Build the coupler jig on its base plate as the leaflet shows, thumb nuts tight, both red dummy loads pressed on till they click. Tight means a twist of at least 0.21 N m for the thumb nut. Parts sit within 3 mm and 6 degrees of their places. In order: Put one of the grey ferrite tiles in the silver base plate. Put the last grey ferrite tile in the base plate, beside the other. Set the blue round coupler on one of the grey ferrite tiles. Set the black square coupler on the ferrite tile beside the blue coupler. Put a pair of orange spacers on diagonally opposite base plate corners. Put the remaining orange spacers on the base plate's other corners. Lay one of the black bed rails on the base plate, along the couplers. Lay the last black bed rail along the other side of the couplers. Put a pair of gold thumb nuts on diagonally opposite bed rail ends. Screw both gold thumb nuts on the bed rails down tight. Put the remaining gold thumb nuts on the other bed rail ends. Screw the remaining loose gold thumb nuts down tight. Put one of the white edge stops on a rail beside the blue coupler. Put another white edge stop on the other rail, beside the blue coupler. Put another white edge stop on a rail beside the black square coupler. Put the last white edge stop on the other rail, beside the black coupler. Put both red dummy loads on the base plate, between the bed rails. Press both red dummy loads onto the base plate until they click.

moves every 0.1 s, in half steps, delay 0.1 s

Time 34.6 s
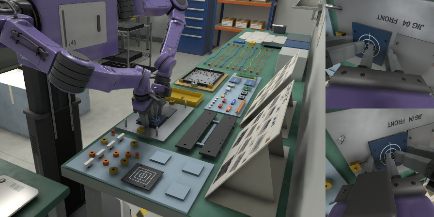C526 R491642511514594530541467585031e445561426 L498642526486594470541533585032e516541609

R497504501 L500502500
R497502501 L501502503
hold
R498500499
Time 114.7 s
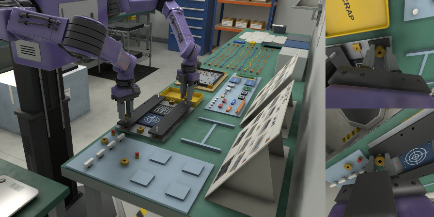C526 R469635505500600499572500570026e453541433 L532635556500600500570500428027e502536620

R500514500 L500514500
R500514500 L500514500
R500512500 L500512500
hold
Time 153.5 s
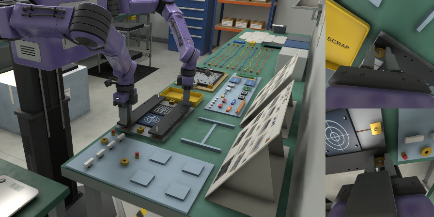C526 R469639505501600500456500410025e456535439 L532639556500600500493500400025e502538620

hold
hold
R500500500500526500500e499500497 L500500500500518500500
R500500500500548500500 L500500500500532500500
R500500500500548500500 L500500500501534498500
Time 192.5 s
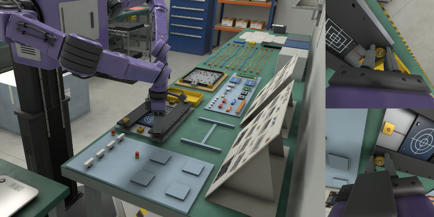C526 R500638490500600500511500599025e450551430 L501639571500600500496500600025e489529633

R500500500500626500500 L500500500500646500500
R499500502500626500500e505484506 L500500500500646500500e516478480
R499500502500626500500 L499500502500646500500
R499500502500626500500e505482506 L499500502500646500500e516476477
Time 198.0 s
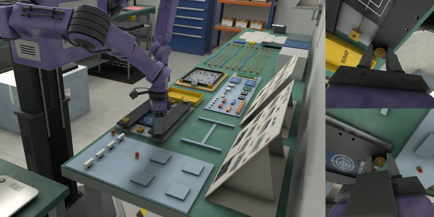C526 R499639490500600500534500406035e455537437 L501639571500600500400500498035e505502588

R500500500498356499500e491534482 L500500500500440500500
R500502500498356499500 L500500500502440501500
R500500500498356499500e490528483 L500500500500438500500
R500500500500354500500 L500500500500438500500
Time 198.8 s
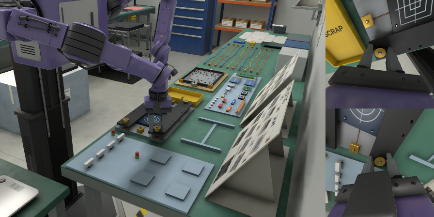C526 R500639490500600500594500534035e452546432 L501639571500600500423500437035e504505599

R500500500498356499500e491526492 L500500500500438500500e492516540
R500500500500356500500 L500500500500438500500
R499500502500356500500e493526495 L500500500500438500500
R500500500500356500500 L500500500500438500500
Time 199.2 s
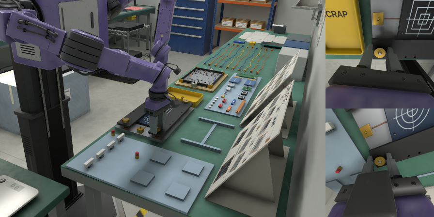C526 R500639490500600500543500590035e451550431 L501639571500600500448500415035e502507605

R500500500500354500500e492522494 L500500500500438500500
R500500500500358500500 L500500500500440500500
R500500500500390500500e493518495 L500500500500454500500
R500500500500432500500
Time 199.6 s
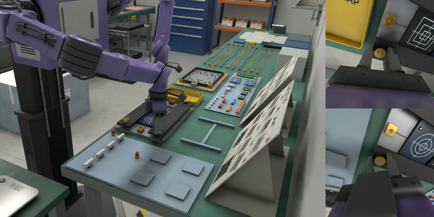C526 R500639490500600500469500595035e450552430 L501639571500600500478500402035e501509610

hold
R500500500500492500477 L498498499502498501477
hold
hold
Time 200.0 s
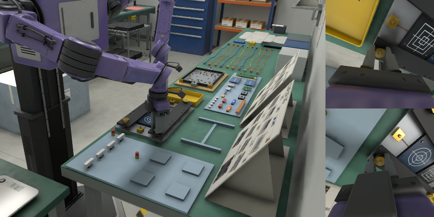C526 R500639490500600500457500590025e450553430 L501639571500600500483500401025e501510610

hold
R498500499500502500500
R498500499500536500500 L500498500500510500500
R498500499500582500500e503490502 L500498500500522500500e501498496
R498500499500624500500 L500498500500532500500
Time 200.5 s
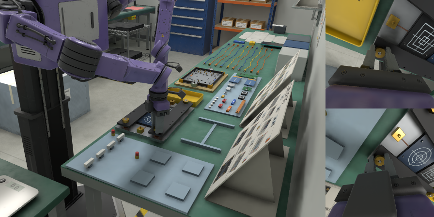C526 R500639490500600500464500593025e450553430 L501639571500600500481500402025e501509609

R498500499500644500500e507482505 L500498500500538500500
R498500499500652500500 L499498502500540500500
R498500499500652500500e509482508 L499498502500540500500
R500500500500654500500 L499498502500540500500
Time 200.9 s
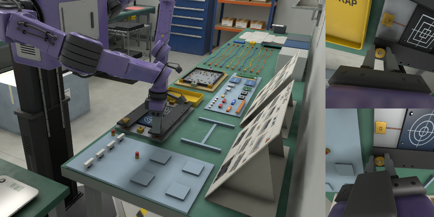C526 R500639490500600500538500592025e451549431 L501639571500600500462500408025e502508607

R500500500500654500500e507480507 L499498502500540500500
R500500500500654500500 L499498502500540500500
R500500500500654500500e509478511 L500498500500540500500
R500500500500652500500 L500498500500540500500
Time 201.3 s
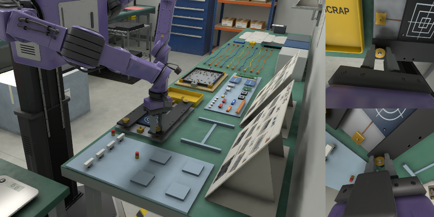C526 R500639490500600500594500534025e452545432 L501639571500600500443500418025e503507603

R500500500500652500500e506474509 L500498500500540500500
R500500500500652500500 L500498500500540500500
R500500500500654500500e506472512 L499498502500540500500
R500500500500654500500 L499498502500542500500
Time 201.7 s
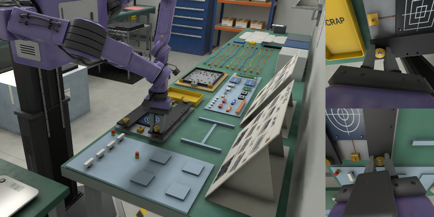C526 R499639490500600500589500454025e454541435 L501639571500600500426500432025e504505600

R500502500500654500500e507474517 L499498502500542500500
R500502500501654498500 L499498502500542500500
R500502500501654498500e508470520 L499498502500540500500
R501502498500652500500 L499498502500540500500
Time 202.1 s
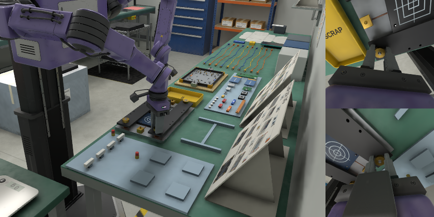C526 R499639490500600500526500403025e455536438 L501639571500600500413500450025e504504596

R501502498500652500500e507468525 L499498502500542500500
R501502498500652500500 L500498500500542500500
R501502498500652500500e507466529 L500498500501542498500
R501502498500616500500 L500498500500532500500
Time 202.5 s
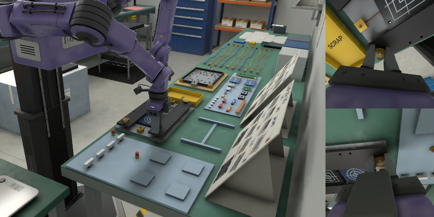C526 R499639490500600500446500416025e457530442 L500639571500600500405500469026e504503592

R501502498500572500500
L500498500500510500500
hold
hold
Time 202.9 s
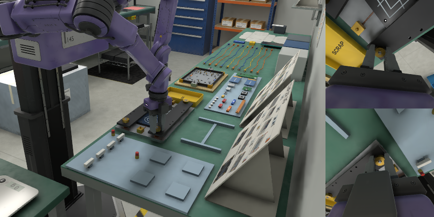C526 R499639490500600500417500444025e457528444 L500639571500600500402500480026e505503591

hold
R500500500500500500500
hold
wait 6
R500500500500500500510
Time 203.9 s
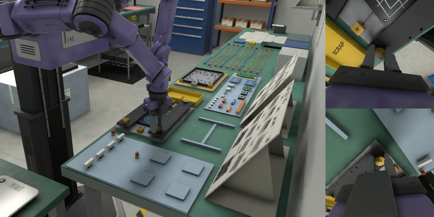C526 R499639490500600500416500445025e457528444 L500639571500600500402500480026e505503591

hold
R500500500500496500500
R498500499500460500500
R499500497500416500500e495518479
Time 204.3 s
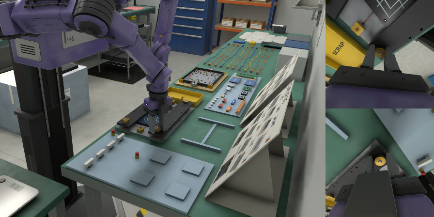C526 R499639490500600500418500442035e457528444 L500639571500600500402500480026e505503591

R499500497500380500500e493530471
R499502497498366499500
R500500500500396500500
R500500500500438500500
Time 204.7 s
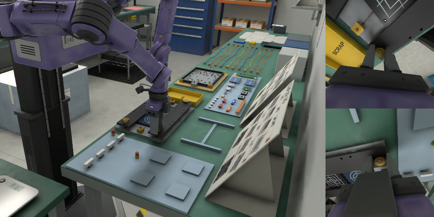C526 R499639490500600500470500405035e456533440 L500639571500600500402500480026e504503591

R500500500500474500500
R501500498500492500477
Re499504497
hold
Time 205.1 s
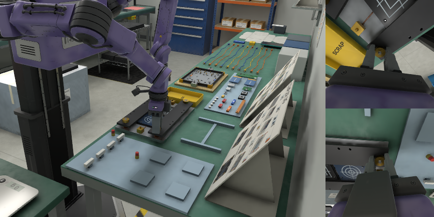C526 R499639490500600500481500402025e456533440 L500639571500600500402500480026e504502590

hold
R501500498500504500500
R500500500500518500500
R501500498500534500500e501496503
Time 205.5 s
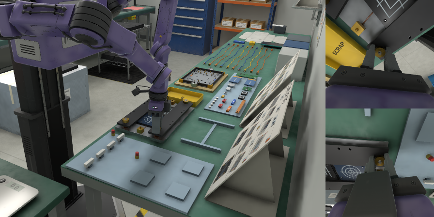C526 R499639490500600500479500402025e456533439 L500639571500600500402500480026e505503591

R501500498500548500500
R501500498500554500500
R501500498500558500500
R501500498500558500500
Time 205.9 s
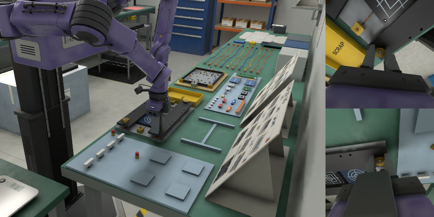C526 R499639490500600500454500411025e456532441 L500639571500600500402500480026e505503591

R501500498500558500500e502484511
R501500498500558500500
R501500498500558500500e502490508
R501500498500558500500
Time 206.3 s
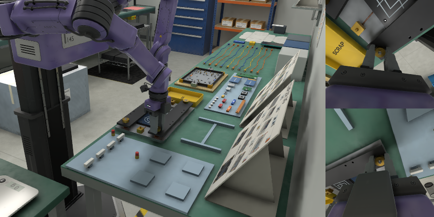C526 R499639490500600500429500429025e457530443 L500639571500600500402500480026e505503591

R501500498500550500500
R500500500500494500500 L500500500500500500500
hold
hold
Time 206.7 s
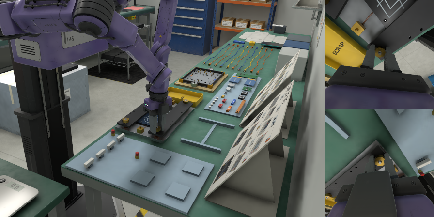C526 R500639490500600500420500440025e457529444 L500639571500600500402500480026e505503591

hold
hold
R500500500500520500500
R500500500500538500500e501494506
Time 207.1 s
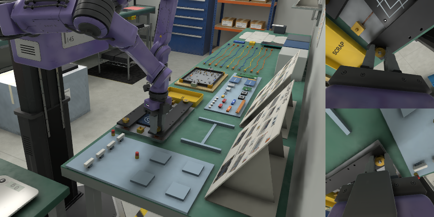C526 R500639490500600500425500434025e457529444 L500639571500600500402500480026e505503591

R500500500500540500500
R500500500500528500500
hold
hold
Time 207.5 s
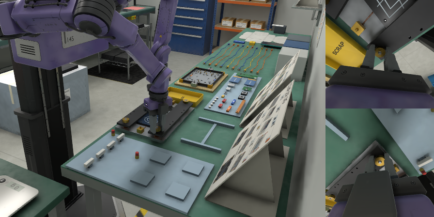C526 R500639490500600500415500448025e457528444 L500639571500600500402500480026e505503591

hold
hold
R500500500500502500515 L500500500500500500514
hold
hold
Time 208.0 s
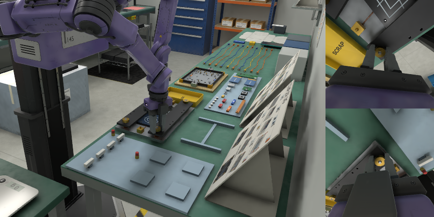C526 R500639490500600500414500448040e457528444 L500639571500600500402500480026e505503591

hold
hold
hold
hold
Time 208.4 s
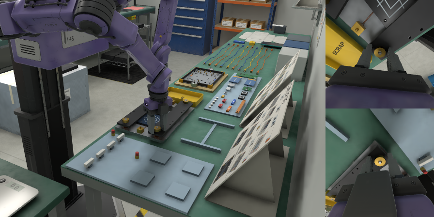C526 R500639490500600500414500449040e457528445 L501639571500600500402500480040e505503591

hold
R500496500 L500496500
R500488500 L500488500
R504476498 L505476496
R513466492 L513464492
R533462484 L530462484
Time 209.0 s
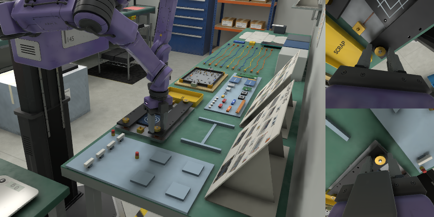C526 R500636490500600500414500449040e457526444 L501636571500600500402500480040e503499588

R555464473 L554464474
R573474465e500518493 L574474466
R582486459e503534495 L584484459
R574494463e506540499 L577494458
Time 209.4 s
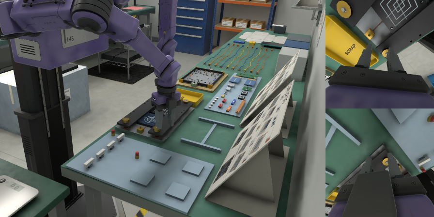C526 R510632485500600500414500449040e457528443 L511632566500600500402500480040e497494558

R558498472 L557498467
R536498486 L535500481
R519498494
hold
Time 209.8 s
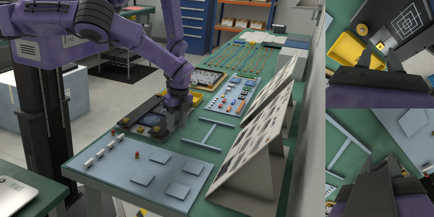C526 R517631482499600500414499449040e457532444 L518632562500600500402500480040e494498546

hold
hold
hold
B499500500
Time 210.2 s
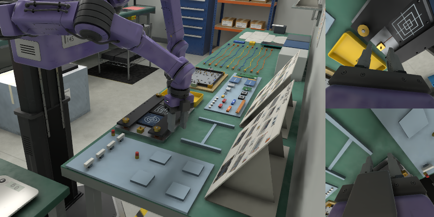C526 R517631481500600500414500449040e457532444 L518631562500600500402500480040e494498546

B491500500
B477500501
B467500502
L492494504 B467500505
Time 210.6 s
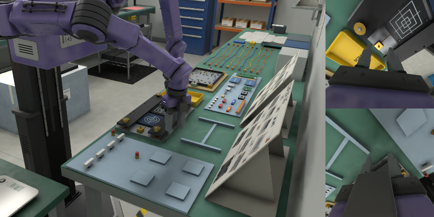C526 R512632483499600500414499449040e450532447 L513632564499600500402499481040e487498548

B479500504
hold
hold
hold
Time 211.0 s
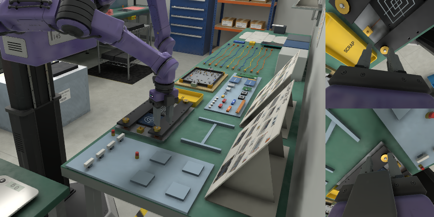C526 R506631488500600500415500448040e446532450 L507631569500600500402500480040e482498552

hold
hold
hold
hold
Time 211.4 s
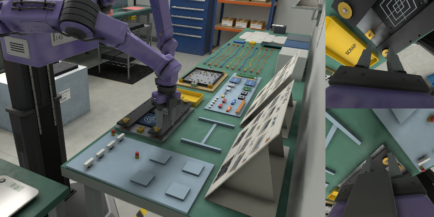C526 R506631487500600500414500448040e446532449 L507631568500600500402500480040e482498551

hold
hold
hold
hold
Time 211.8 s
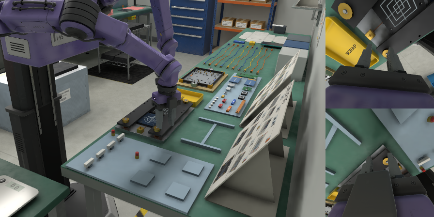C526 R507632487499600500414500449040e446532449 L507632568500600500402500480040e482498551

hold
hold
R496500499500492500500
R487500498500480500491
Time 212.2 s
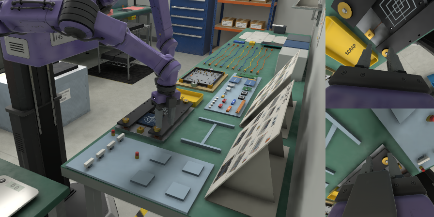C526 R506632487500600500415500448040e446532449 L507631568500600500402500480040e482498551

R471498497500456500500
R456498494500434500500e485492463
R440498492500410500500e478492448
R430500488500392500500e473496440
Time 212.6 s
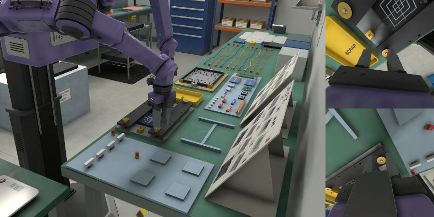C526 R501631486500600500433500425031e444531444 L507631568500600500402500480040e482498551

R423500488500382500500e470496438
R420500489500376500500e467498438
R419500490500376500500e468502444
R419500490499376502500e465502445
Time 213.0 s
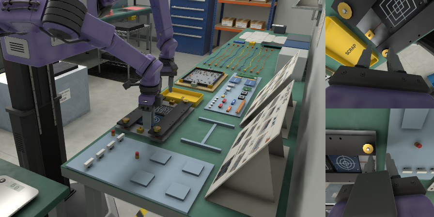C526 R488631485501600500493500400031e439530435 L507631568500600500402500480040e482498551

R418500489499376502500e464506446
R420500489499376502500e463506448
R420502489499380502500e466510455
R426506491499386502500e466510457
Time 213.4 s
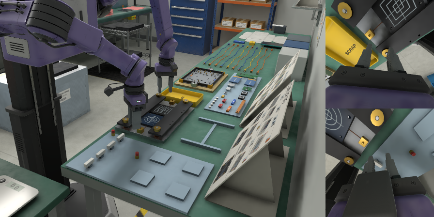C526 R476631483501600500556500417031e434531427 L507631568500600500402500480040e482498551

R437510493499404502500
R451514493499424502500
R469516496500452500500
R482516498500474500500
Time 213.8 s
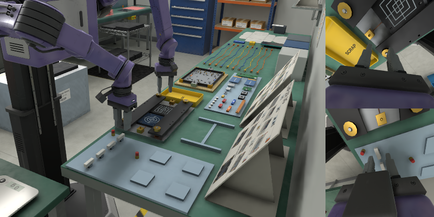C526 R468633482500600500586500449031e430532423 L507631568500600500402500480040e482498551

hold
hold
R500502500
hold
hold
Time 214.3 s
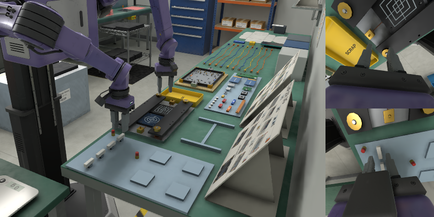C526 R466634482500600500590500456031e430533422 L507631568500600500402500480040e482498551

R501512503
R501526503
R501540503e507532505
R499546502e508534506
R500540500e505532506
